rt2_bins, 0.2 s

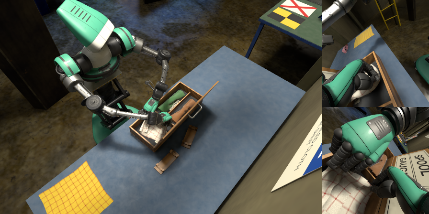R 609 65 911, 16 4 -99, -25 97 0, 0, tips 17 42 125, 22 53 127, 5 44 123, -12 47 121, -28 49 109. L 476 49 910, -4 -1 -100, -12 99 0, 0, tips 12 -59 117, 20 -51 122, 3 -65 124, -12 -58 121, -27 -60 109. Base. Camera 1064 -425 2069, -40 40 -82, 69 73 2

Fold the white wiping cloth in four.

0 129 120 142 127 132 124 255 128 128 128 128 128 128 128 128 128 128 128 128 128 128 128 128 120 142 128 128 128 255 128 128 128 128 128 128 128 128 128 128 128 128 128 128 128 128 128 128
